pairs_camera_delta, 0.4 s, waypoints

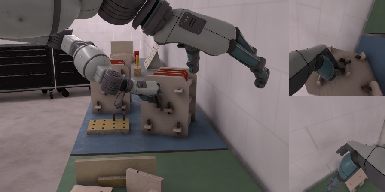R 161 -51 592, 45 54 71, 77 16 -61, 119, tips 21 -14 152, 34 129 154, 9 130 155. L 58 17 1380, 39 42 82, -91 32 26, 0, tips 22 -45 152, 25 -68 155, 9 -55 78. Base. Camera 565, -1 -96 -26

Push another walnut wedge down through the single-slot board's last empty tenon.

R: position x=+0 y=+0 z=+1 thumb thumb_x=+0 thumb_y=+0 thumb_z=+0 index index_x=+0 index_y=+1 index_z=+0 middle middle_x=+0 middle_y=+0 middle_z=+0 | L: position x=-3 y=+3 z=+2 rotation rx=+0.1 ry=+0.0 rz=+0.0 grip=+1 thumb thumb_x=+4 thumb_y=-14 thumb_z=-5 index index_x=+2 index_y=+15 index_z=-6 middle middle_x=+0 middle_y=+1 middle_z=+1 | base forward=+0 left=+0 turn_left=+0.0
